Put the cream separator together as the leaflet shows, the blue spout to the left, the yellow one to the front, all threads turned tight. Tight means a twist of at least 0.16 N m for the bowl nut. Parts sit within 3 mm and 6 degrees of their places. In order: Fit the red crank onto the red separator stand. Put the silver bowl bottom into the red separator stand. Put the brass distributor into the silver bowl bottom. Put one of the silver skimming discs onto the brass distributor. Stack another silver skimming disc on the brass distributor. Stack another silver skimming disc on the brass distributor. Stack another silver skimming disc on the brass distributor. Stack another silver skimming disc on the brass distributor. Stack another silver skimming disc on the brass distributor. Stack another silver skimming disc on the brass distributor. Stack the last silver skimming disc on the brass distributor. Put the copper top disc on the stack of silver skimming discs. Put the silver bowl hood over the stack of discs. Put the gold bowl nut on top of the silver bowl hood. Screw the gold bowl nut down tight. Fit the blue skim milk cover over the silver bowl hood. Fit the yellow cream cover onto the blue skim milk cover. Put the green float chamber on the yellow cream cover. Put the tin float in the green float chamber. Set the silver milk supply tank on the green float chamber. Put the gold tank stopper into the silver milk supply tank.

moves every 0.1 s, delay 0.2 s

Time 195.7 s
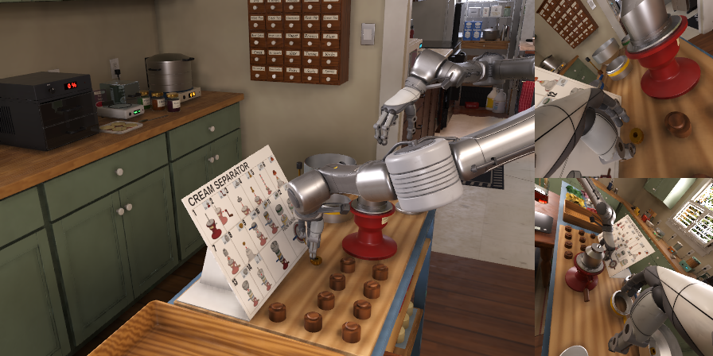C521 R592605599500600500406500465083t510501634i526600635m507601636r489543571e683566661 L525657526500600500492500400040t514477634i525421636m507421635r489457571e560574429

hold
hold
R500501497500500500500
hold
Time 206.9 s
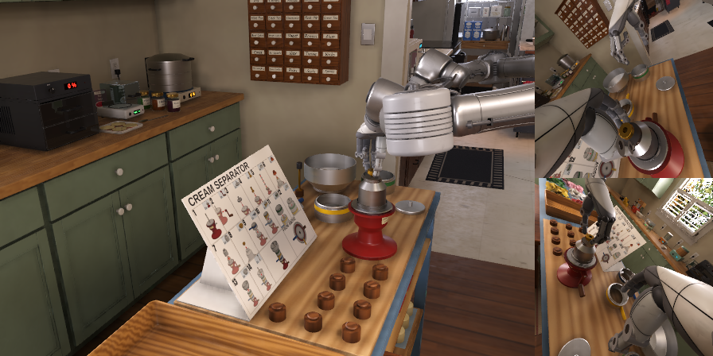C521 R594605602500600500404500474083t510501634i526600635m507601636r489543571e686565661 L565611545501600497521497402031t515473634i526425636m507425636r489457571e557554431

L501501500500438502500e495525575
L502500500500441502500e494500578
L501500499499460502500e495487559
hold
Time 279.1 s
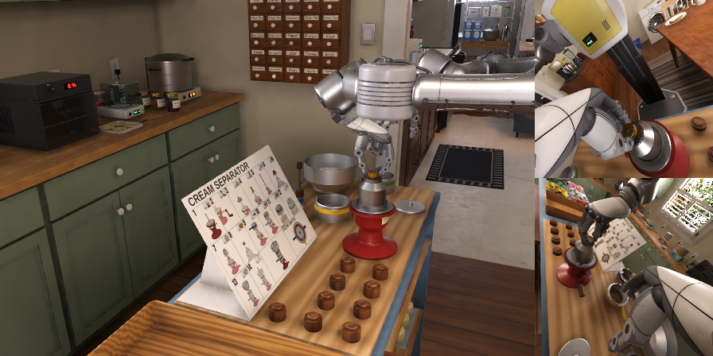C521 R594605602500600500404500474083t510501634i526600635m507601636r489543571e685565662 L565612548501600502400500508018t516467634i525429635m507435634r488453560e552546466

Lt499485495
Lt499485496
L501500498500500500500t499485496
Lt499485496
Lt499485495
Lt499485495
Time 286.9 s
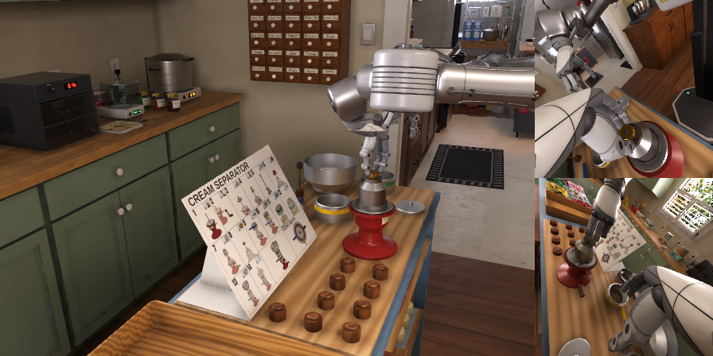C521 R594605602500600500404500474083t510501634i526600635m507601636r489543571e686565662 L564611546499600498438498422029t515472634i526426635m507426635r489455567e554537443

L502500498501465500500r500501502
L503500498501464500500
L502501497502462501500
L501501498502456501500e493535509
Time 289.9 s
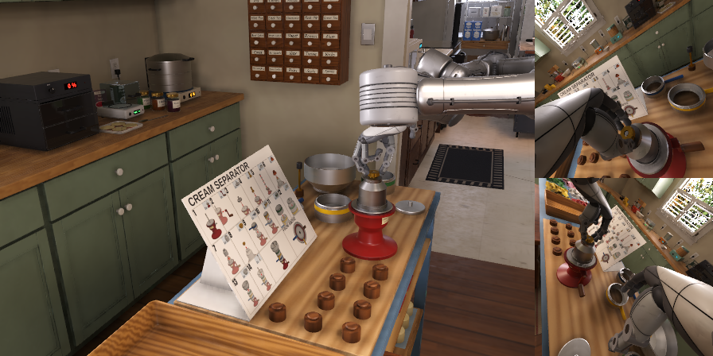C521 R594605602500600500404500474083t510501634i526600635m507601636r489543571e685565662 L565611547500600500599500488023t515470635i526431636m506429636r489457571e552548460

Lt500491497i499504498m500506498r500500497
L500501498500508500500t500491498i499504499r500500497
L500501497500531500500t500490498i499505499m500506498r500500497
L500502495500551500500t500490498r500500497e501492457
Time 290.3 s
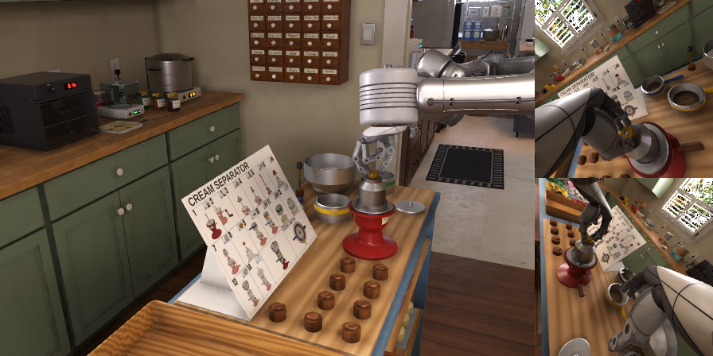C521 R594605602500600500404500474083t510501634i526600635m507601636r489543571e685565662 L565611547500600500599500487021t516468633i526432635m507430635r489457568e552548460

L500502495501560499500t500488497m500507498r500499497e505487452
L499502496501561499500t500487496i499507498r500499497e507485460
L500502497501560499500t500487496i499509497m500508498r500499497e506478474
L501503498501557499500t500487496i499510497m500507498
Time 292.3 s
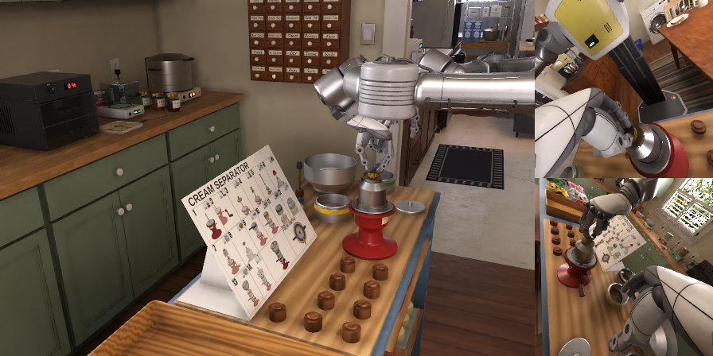C521 R594605602500600500404500474083t510501634i526600635m507601636r489543571e685565661 L565610546501600501400501507006t517461632i525435634m506440632r489453560e552546465

Lt500495498
Lt499496499
Lt499496499
L502500498t499497499
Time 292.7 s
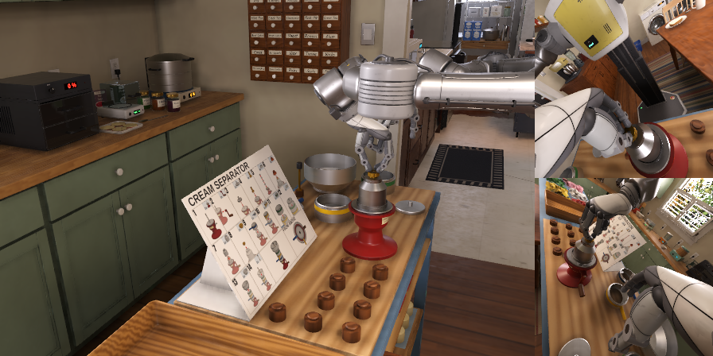C521 R594605602500600500404500474083t510501634i526600635m507601636r489543571e685565661 L564610547502600501400501508007t517460632i525434634m506439633r489453560e552546465

Lt499496499
Lt499496498
Lt499496498i500503500
Lt499496498
Lt499497499i500502500m500499500
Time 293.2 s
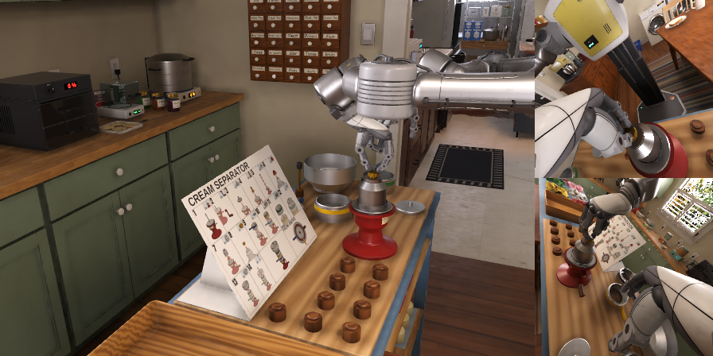C521 R594605602500600500404500474083t510501634i526600635m507601636r489543571e685565662 L564610547501600500400501508007t517460632i525435634m506439633r489453560e552546465

Lt499503500i500497500m501494501r500502504
Lt498510502i500492501m501489502r500503507
Lt498512502i500490501m501489502r500502506
Lm500492502r500501506
Lr500500505
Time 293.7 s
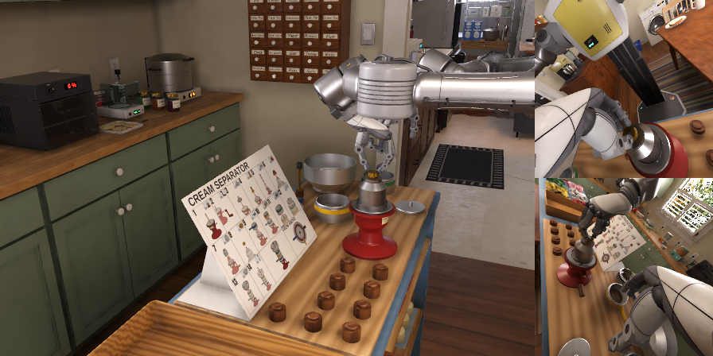C521 R594605602500600500404500474083t510501634i526600635m507601636r489543571e686565662 L565609547501600500400501508019t516466633i525431635m507431634r489456565e552545465

hold
Lr500500502
hold
hold
L500504497500487501500
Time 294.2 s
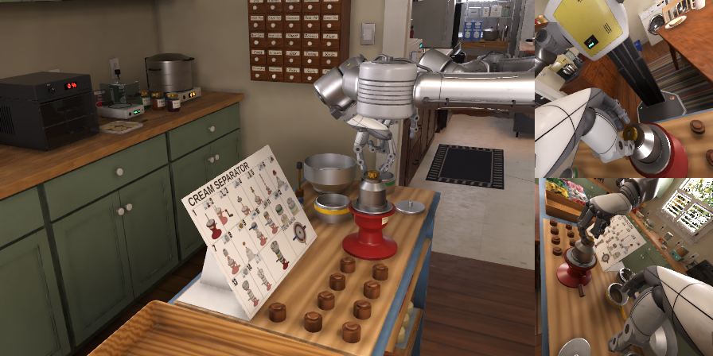C521 R594605602500600500404500474083t510501634i526600635m507601636r489543571e686565662 L565609547501600500400501508031t515473634i525426635m507426636r489456571e552545465

L499510496499464502500
L499511494499446502500e500492463
L500506494501439501500e503482456
L500502496502443501500
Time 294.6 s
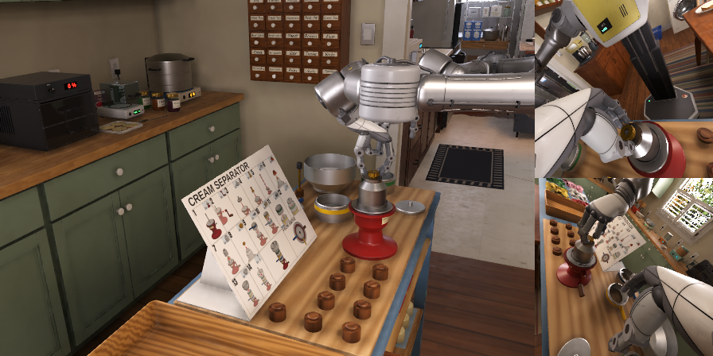C521 R594605602500600500404500474083t510501634i526600635m507601636r489543571e685565662 L564612546499600498403499475031t515473634i525426635m507426636r489456571e552546460

L500502498502451501500e506475476
L499502499502457500500i500501500m500501500
L499502498502460500500
L501502497502463500500e502491495
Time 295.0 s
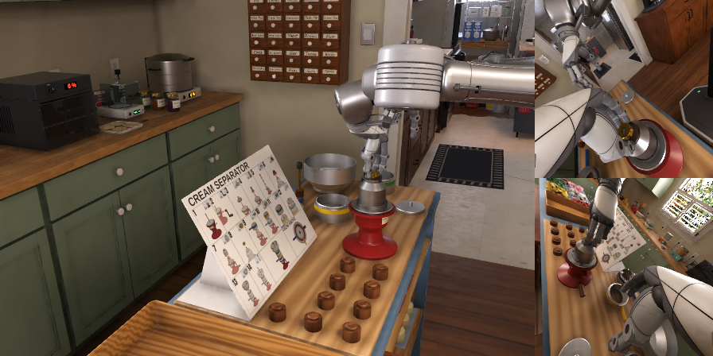C521 R594605602500600500404500474083t510501634i526600635m507601636r489543571e686565662 L564613545498600498448497415031t515473634i525425635m507426635r489456571e554537442

L503501497502464500500
L502501497501463501500m500499501
L501502498501455501500
L500502499502446501500e492539520
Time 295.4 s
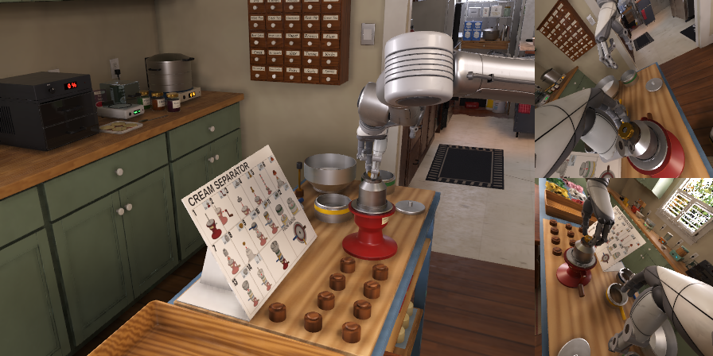C521 R594605602500600500404500474083t510501634i526600635m507601636r489543571e685565662 L565613545500600498499498400031t515473634i525425636m507426635r489456571e556533435

L500502499502440501500
L501501500501439501500i500502499
L501501500500438502500i500501500e491520573
L501501499500441502500
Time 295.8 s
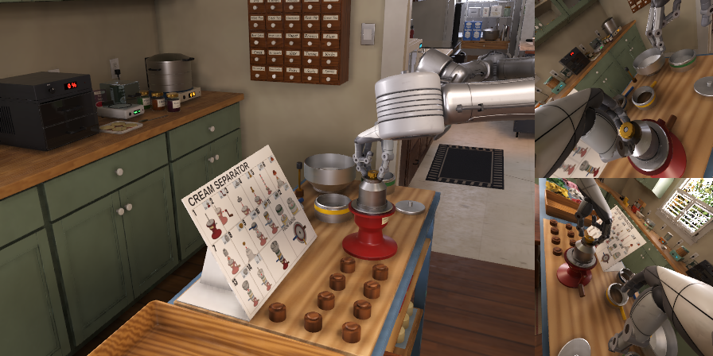C521 R594605602500600500404500474083t510501634i526600635m507601636r489543571e686565662 L565613545500600499569499428031t515473634i525425635m507426635r489456571e555548437

L501501499499461502500e499509559
L501501498499484502500
L500501497499496501500
hold
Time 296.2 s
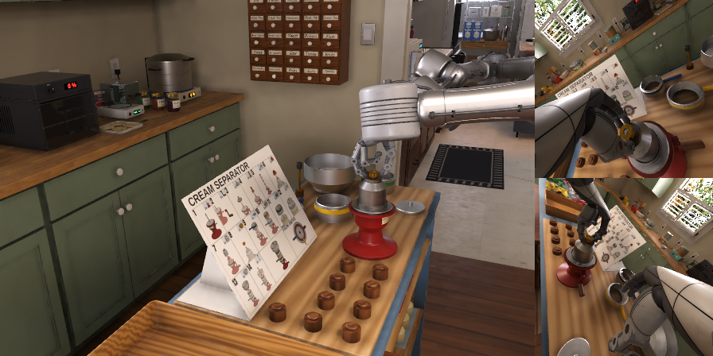C521 R594606603500600500404500474083t510501634i526600635m507601636r489543571e685565662 L565613546499600500599501487031t515473634i526426635m507425636r489456571e552555458

hold
Li500502500m500502500
Lt501496501i500505500m500506500
Li500505500m500501500
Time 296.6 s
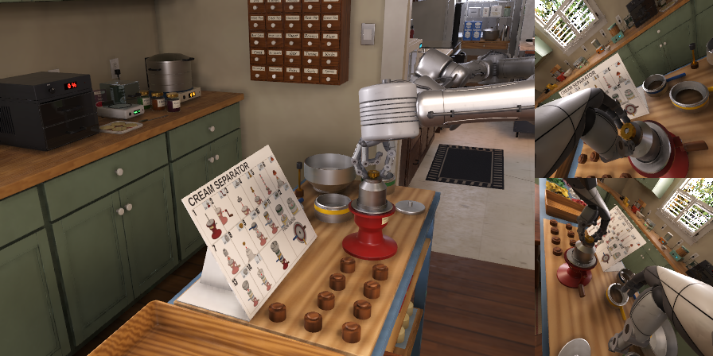C521 R594605602500600500404500474083t510501634i526600635m507601636r489543571e685565662 L565613545499600499599501489031t515473634i526426635m507425636r489456571e552555459

Lt501496500i500505500m500501499
Li500501499m500504498
Lt501491498i499504499m500507498r500500498
Lt501487496i499507498m500508498r500500497
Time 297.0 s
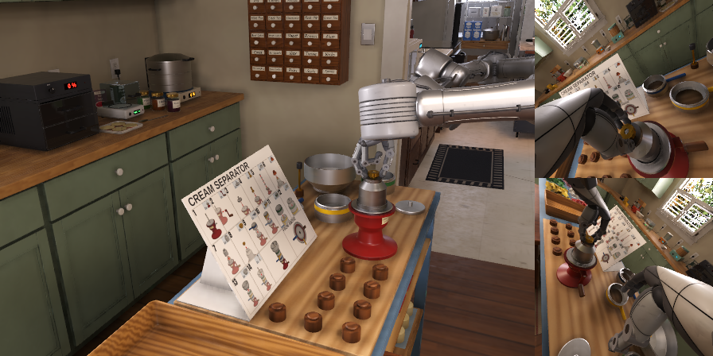C521 R594605602500600500404500474083t510501634i526600635m507601636r489543571e686565662 L565612546499600499599501489025t515470635i526430636m507427636r489456571e552554460

Lt500493498i499505499m500503499r500500497
Lt500492498i499506498m500502499r500500497
Lt500491498i499507498m500503499r500500497
L500501499500503500500t501489497i499508498m500504499r500500497
L501499499500522499500t501488497r500500497
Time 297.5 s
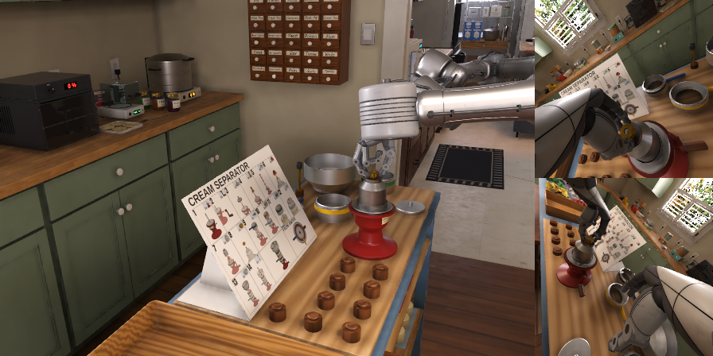C521 R594605602500600500404500474083t510501634i526600635m507601636r489543571e685565662 L565613546499600499599501488021t515469634i526430635m507432634r489456568e552555460

L501496500500545498500t501488497r500499497e500485468
L501496499501558499500t501487497i499508498m500504499r500499497e503481455
L501497498501562499500t501485496i499508498m500506498r500499497
L501499498501562499500t501484495i499510497m500507497
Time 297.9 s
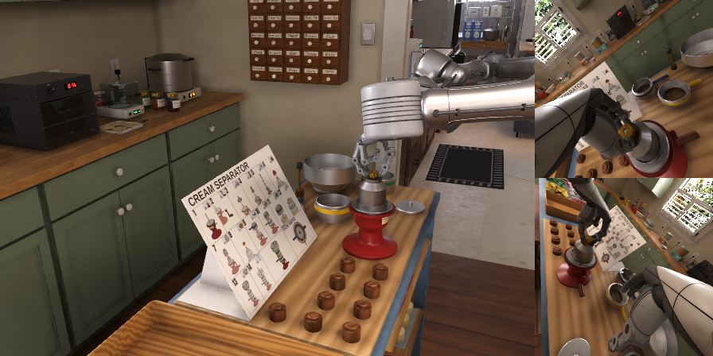C521 R594606602500600500404500474083t510501634i526600635m507601636r489543571e685565662 L565612546500600498591499458021t515469634i526431635m507432635r489456564e552552451

L500500498501560498500t501485495m500508496r500499498
L501500499502552498500t500485496e503461504
L501499499502542498500t500486496i498511497m500508497r499498499
L500499498501535499500t500485496i498510497e501456529
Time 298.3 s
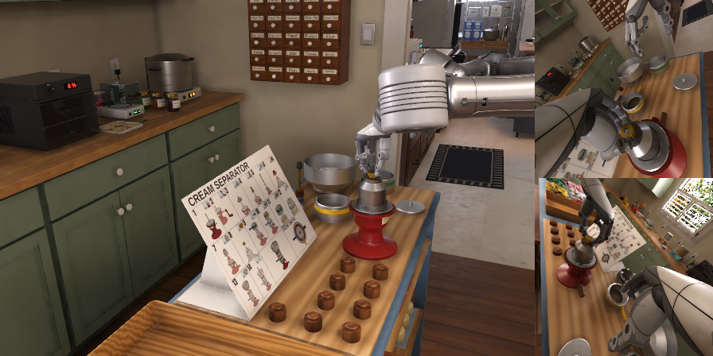C521 R594605602500600500404500474083t510501634i526600635m507601636r489543571e686565662 L565612546499600497526498404020t516467634i526430636m507431635r489455561e556542434

L500499498501534499500t500485496m500506498e498475531
L502499498500536500500t500485496e493510523
L503499498500538499500t500485496i498512497e489541521
L502500497500541499500t500485496
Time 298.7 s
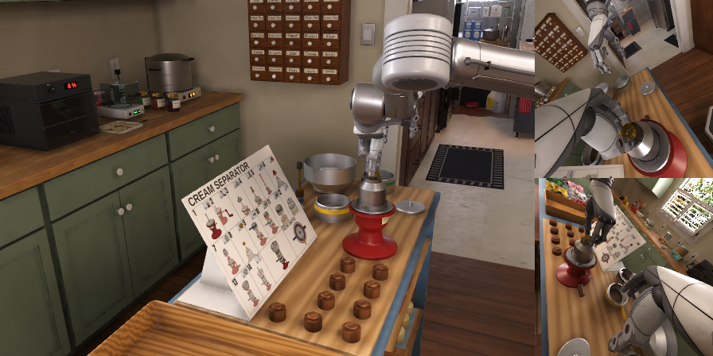C521 R594605602500600500404500474083t510501634i526600635m507601636r489543571e686565662 L564612546499600499472499404020t516468634i526429636m506434634r488453560e557527439

L501500497499549499500t500485495
L503501497498557500500t500486496i499513496
L504501497498561500500t499487496i499515495e496519568
L502501497499558499500t499486496i499513496e500512568
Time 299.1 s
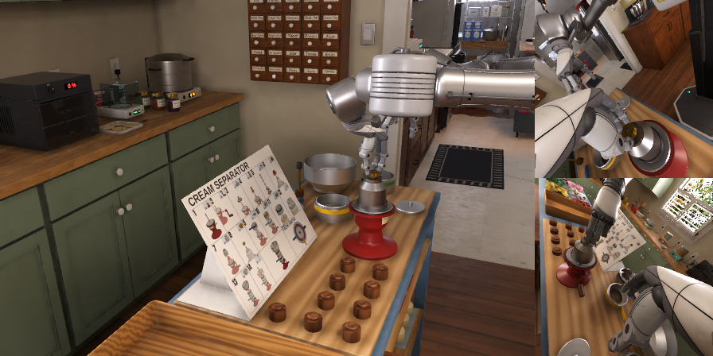C521 R593605602500600500404500474083t510501634i526600635m507601636r489543571e686565662 L564611547499600501423500437019t516466634i525428636m506434634r488453560e553541446

L501500496499538499500t500485495i498512496
Lt500484495i498510497
Lt500484495
L499501496499500501500t500484495
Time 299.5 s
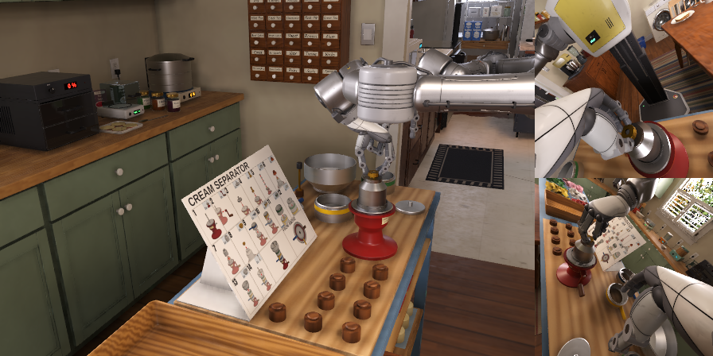C521 R594605602500600500404500474083t510501634i526600635m507601636r489543571e685565662 L565611547501600501400501506019t515468634i526431635m506434634r488453560e552547464

L501500498500500500500t500484495
Lt499484495
Lt499484495m500503499
Lt499484495
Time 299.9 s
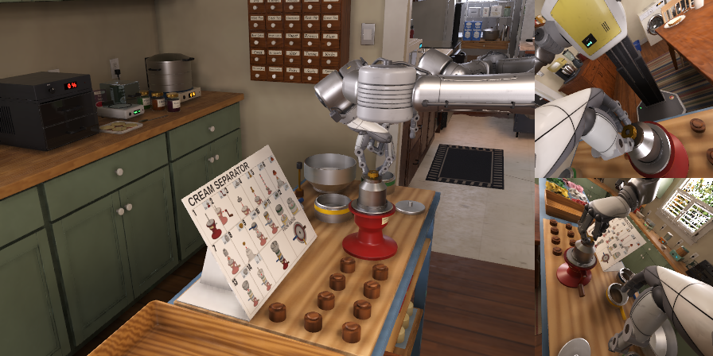C521 R594605602500600500404500474083t510501634i526600635m507601636r489543571e685565662 L565611547501600501400501509019t515468634i526431635m506435634r488453560e552547466

L501500498500500500500t499484495
Lt499484495
Lt499483495m500502499
Lt499483495
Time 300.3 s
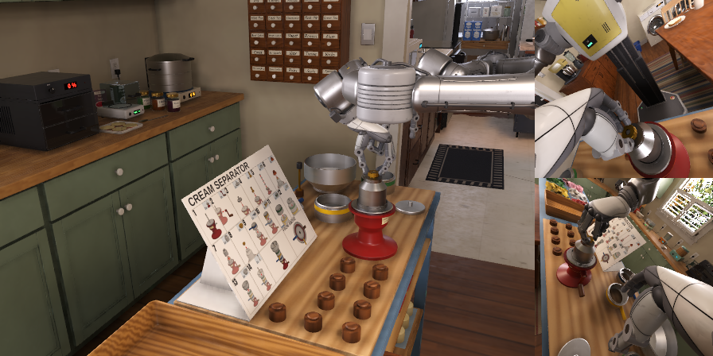C521 R594605602500600500404500474083t510501634i526600635m507601636r489543571e686565662 L565611547502600501400502509019t515469634i526431635m506435634r488453560e552547466

Lt499484496i499509497
Lt499492499i499504499m500501500
Lt500501500i499500500m501500500
L501500498i500499500m500499500
Li500499500m500499500
Lt500499499i500498500m500498500
Lt500500499i500498500m500498500
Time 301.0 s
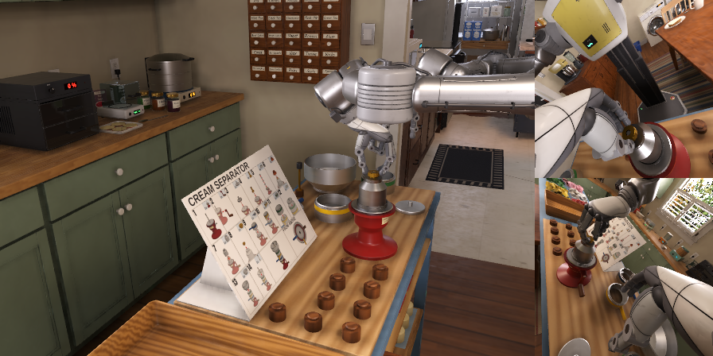C521 R594605602500600500404500474083t510501634i526600635m507601636r489543571e686565662 L565611547502600501400502509023t515472634i525431635m507434634r488453560e552547466

Lt500502500i500497500m500496500
Lm500497500
hold
Li500499500m500497501r500502505
Lt500499500i500499500m500497501r501503507
Lt500499500m500497501r501503507
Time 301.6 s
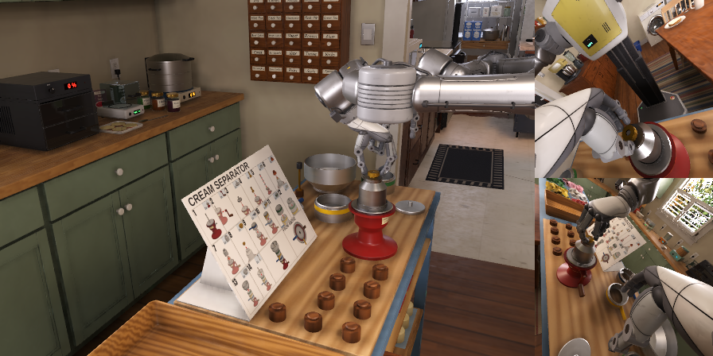C521 R594605602500600500404500474083t510501634i526600635m507601636r489543571e686565662 L565611547502600501400502509029t515473634i525427635m507430634r488453560e552547466

L499501497499484502500r500501506
L498502494498460503500m500499500
L497501492499444503500r500500503e500488459
L498501493501439502500m500499500e503481456
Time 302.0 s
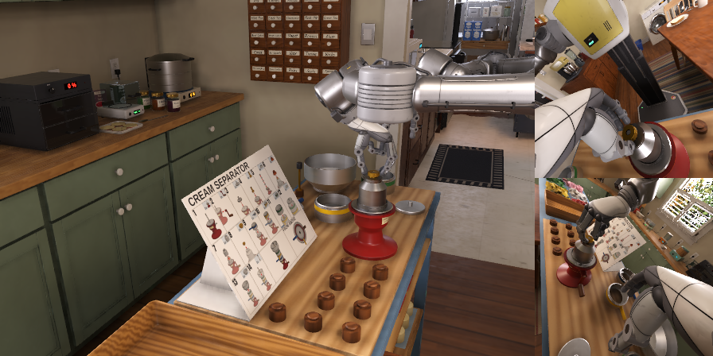C521 R594605602500600500404500474083t510501634i526600635m507601636r489543571e686565662 L565611547501600500400501501030t515473634i525426635m507427635r489456568e552547464

L500500496502443501500e505478464
L501500498503451500500e506473477
L500500499503457500500m500502500
L500500499502460500500
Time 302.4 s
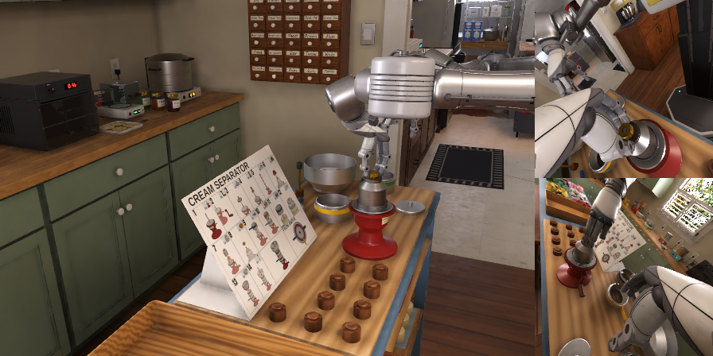C521 R594605602500600500404500474083t510501634i526600635m507601636r489543571e686565662 L564612545498600497431496428032t515473634i526425636m507424635r489456571e554540444

L502500498502462500500e502494495
L502500497502463501500
L502501497502460501500
L501501498502451501500i500502500
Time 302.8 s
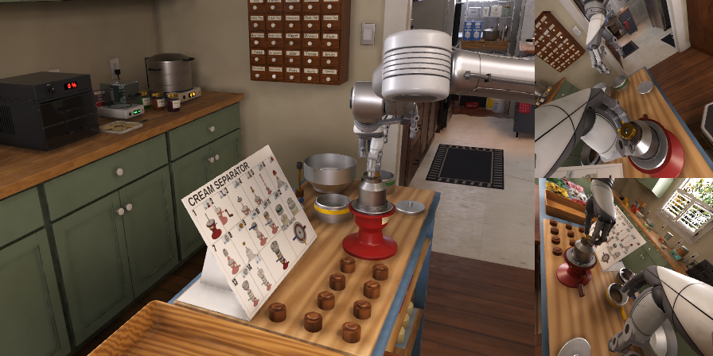C521 R594605602500600500404500474083t510501634i526600635m507601636r489543571e686565662 L564612545499600497483497402031t515473634i526425636m507426635r489456571e556532436

L501501499502444502500
L501501500502440502500e488530547
L501501500502439502500i500502499
L501501500501438502500e492518573
